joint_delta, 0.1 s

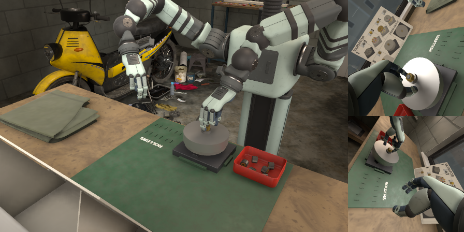R joints 143 44 44 91 39 -39 -84, 535 -224 159, 0 -1 -100, 57 82 -1, 45, tips 12 10 104, 20 68 105, 5 68 105, -8 34 55. L joints 142 11 52 110 41 -3 -8, 499 11 105, 0 -1 -100, -95 30 0, 19, tips 13 -18 105, 11 -64 106, 5 -36 63, -8 -34 56. Torso joints 631. Base. Camera 1122 312 519, -72 -49 -49, -57 82 1

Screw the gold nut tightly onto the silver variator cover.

R500500500500500500500500t499500500i500500500m500500500r500500500 L490489497472494491488499t500500500i501502499m500500499r500500500 B500500500
